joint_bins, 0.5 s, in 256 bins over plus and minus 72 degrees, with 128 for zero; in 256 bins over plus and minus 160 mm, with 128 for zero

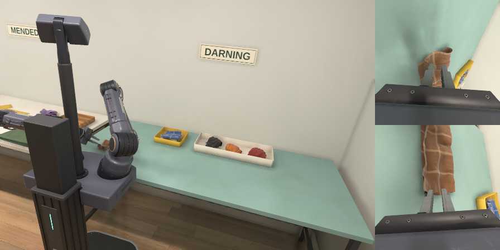R joints -50 71 -40 138 -20 -64 -40, 395 -36 60, 60 43 -67, 76 -7 64, 18. L joints 85 72 62 128 -137 25 141, 437 235 53, 65 -40 -64, 66 -10 74, 16. Torso joints 558. Base. Camera -830 -722 861, 89 22 -40, 27 -96 8

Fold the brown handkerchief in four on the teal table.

131 107 122 128 101 155 140 41 117 113 133 134 145 145 140 37 128 128 128 128
